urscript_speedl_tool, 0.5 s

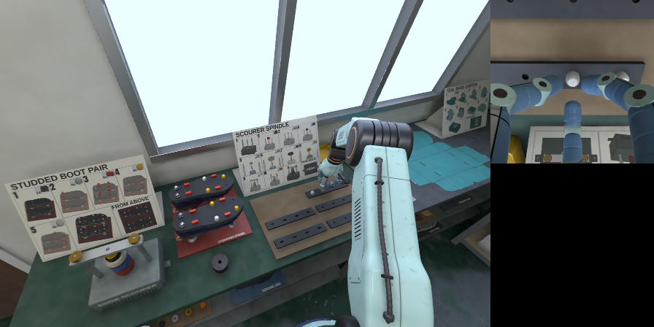R 362 712 623, 0 100 0, -99 0 17, 22, tips 0 -20 146, 16 9 146, -16 10 146. Base. Camera 767, 0 68 73, 100 0 0

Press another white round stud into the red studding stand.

speedl(in_tool([0.002, 0.000, 0.046, 0.00, 0.00, 0.00]), a=5)
rq_move(215)
set_thumb([0.000, 0.000, 0.000])
set_index([0.000, 0.000, 0.000])
set_middle([0.000, 0.000, 0.000])
set_base([0.000, 0.000, 0.000])
